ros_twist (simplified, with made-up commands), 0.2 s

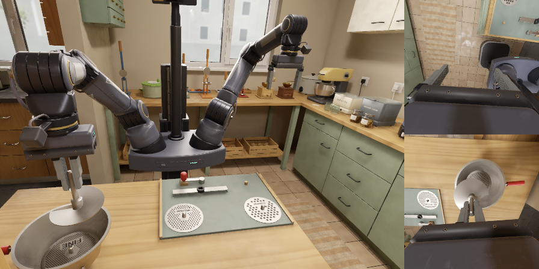R 599 -279 1087, 0 0 -100, 9 -100 0, 11. L 228 409 1219, 0 0 -100, 0 -100 0, 110. Base. Camera 1016 -103 1370, -89 21 -40, 21 98 4

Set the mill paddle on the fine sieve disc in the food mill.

right_twist: {linear: {x: 0.042, y: -0.104, z: -0.007}, angular: {x: 0.02, y: 0.03, z: 0.04}}
right_gripper: {position: 0.000}
left_twist: {linear: {x: 0.000, y: 0.000, z: 0.000}, angular: {x: 0.00, y: 0.00, z: 0.00}}
left_gripper: {position: 0.110}
cmd_vel: {linear: {x: 0.000, y: 0.000}, angular: {z: 0.00}}
